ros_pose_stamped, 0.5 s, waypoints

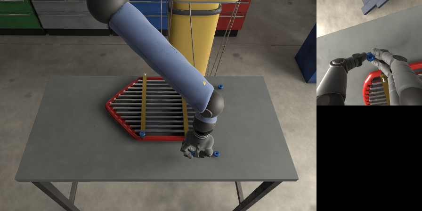R 814 -64 906, 1 1 -100, -31 -95 -1, 9, tips 0 -16 175, 15 14 177, -15 17 178. Base. Camera 1266 -232 1881, -59 1 -81, -1 100 1
pose: {position: {x: 0.8144, y: -0.0644, z: 0.9057}, orientation: {x: -0.987, y: 0.159, z: -0.003, w: 0.004}}
gripper: {position: 0.0093}
thumb: {thumb_x: 0.0000, thumb_y: -0.0165, thumb_z: 0.1754}
index: {index_x: 0.0152, index_y: 0.0140, index_z: 0.1774}
middle: {middle_x: -0.0152, middle_y: 0.0166, middle_z: 0.1781}
base: {forward: 0.0000, left: 0.0000, turn_left: 0.000}

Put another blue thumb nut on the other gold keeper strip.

pose: {position: {x: 0.7555, y: -0.0784, z: 0.9504}, orientation: {x: -0.977, y: -0.213, z: -0.001, w: -0.002}}
gripper: {position: 0.0000}
thumb: {thumb_x: 0.0000, thumb_y: 0.0088, thumb_z: 0.1625}
index: {index_x: 0.0152, index_y: -0.0045, index_z: 0.1692}
middle: {middle_x: -0.0152, middle_y: -0.0069, middle_z: 0.1677}
base: {forward: -0.0001, left: 0.0000, turn_left: 0.000}
